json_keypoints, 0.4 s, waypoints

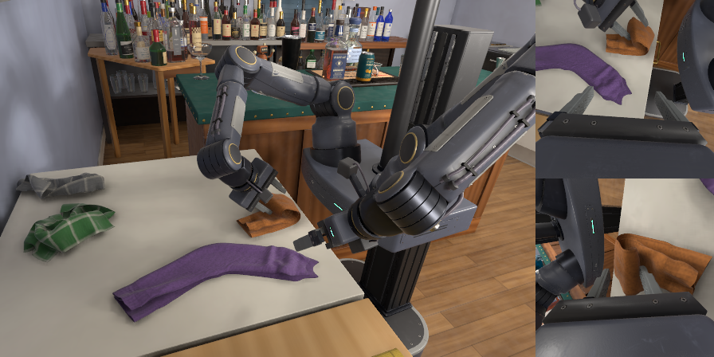R 359 33 833, -67 -21 -71, 68 21 -71, 52. L 356 256 887, 7 -67 -74, -99 -10 0, 110. Base. Camera 685 681 1301, -37 -79 -49, -91 40 4
{"right": {"points": [439.6, 58.4, 917.6, 334.2, 25.2, 858.3, 383.2, 40.3, 807.1]}, "left": {"points": [348.2, 336.7, 976.1, 291.8, 249.7, 887.4, 421.1, 263.0, 887.4]}, "base": [0.0, 0.0, 0.000]}

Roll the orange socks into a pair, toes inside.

{"right": {"points": [450.1, 61.5, 933.5, 345.4, 28.5, 871.4, 399.9, 45.3, 819.0]}}
